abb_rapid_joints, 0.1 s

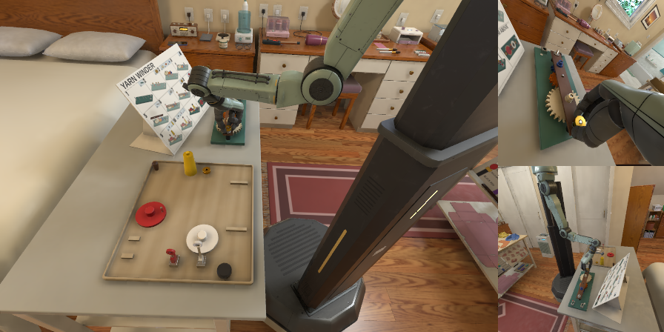R joints -49 10 76 -33 -104 116, 435 231 77, 0 1 -100, 34 -94 -1, 18, tips 19 37 148, 31 73 149, 8 76 149, -13 51 67. Torso joints 793. Base. Camera -282 526 630, 62 -35 -70, -45 -89 5
MoveAbsJ [-48.9,10.3,76.5,-32.6,-103.8,115.8], vmax, fine, tool0;
g_MoveTo 18.4;
Set_thumb [18.9,36.8,148.4];
Set_index [30.6,73.1,149.5];
Set_middle [8.0,75.5,149.3];
Set_ring [-13.4,51.3,66.9];
Set_torso [792.8];
Set_base [0.0,0.0,0.0];

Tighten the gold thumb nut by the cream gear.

MoveAbsJ [-46.5,16.8,67.3,-26.6,-110.5,132.5], vmax, fine, tool0;
g_MoveTo 17.6;
Set_thumb [18.9,35.8,148.4];
Set_index [30.2,73.1,148.9];
Set_middle [8.0,75.0,148.8];
Set_ring [-13.4,51.4,66.8];
